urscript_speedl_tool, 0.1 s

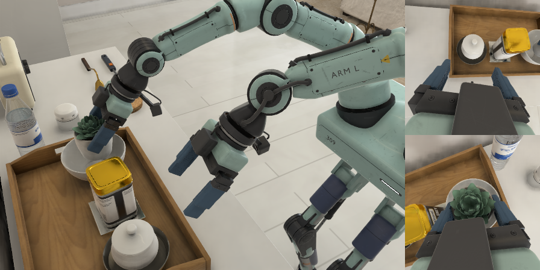R -254 535 659, -60 77 -20, -32 0 95, 82. L -32 482 443, -61 77 -20, -31 0 95, 94. Camera 655, 0 63 78, 100 0 0

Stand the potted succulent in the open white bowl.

speedl(in_tool([-0.057, -0.002, 0.083, 0.00, 0.00, 0.00]), a=5) # right
rq_move(60) # right
speedl(in_tool([0.000, 0.000, 0.000, 0.00, 0.00, 0.00]), a=5) # left
rq_move(0) # left
